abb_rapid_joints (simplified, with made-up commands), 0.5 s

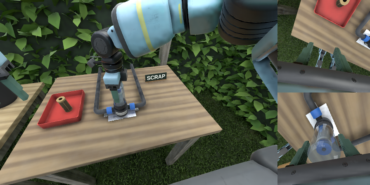R joints 153 0 -128 79 135 -68 161, 530 1 143, 0 -1 -100, 97 -24 0, 71. L joints 140 55 -86 106 108 -107 -111, 461 291 246, 0 0 -100, 26 -97 0, 52. Torso joints 385. Base. Camera 203 -17 451, 70 -15 -69, -21 -98 0
T_ROB_R: MoveAbsJ [153.0,0.3,-127.7,78.6,134.7,-68.2,161.1], v10, fine, tool0;
T_ROB_R: g_MoveTo 71.2;
T_ROB_L: MoveAbsJ [140.2,55.3,-86.3,106.0,108.4,-107.1,-111.1], v10, fine, tool0;
T_ROB_L: g_MoveTo 52.0;
Set_torso [384.5];
Set_base [0.0,0.0,0.0];

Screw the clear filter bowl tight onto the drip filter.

T_ROB_R: MoveAbsJ [149.0,3.2,-120.6,78.8,126.8,-72.5,141.9], v60, fine, tool0;
T_ROB_R: g_MoveTo 71.7;
T_ROB_L: MoveAbsJ [140.3,55.2,-86.3,105.9,108.5,-107.2,-111.1], v10, fine, tool0;
Set_torso [383.6];
Set_base [-0.1,0.0,0.0];
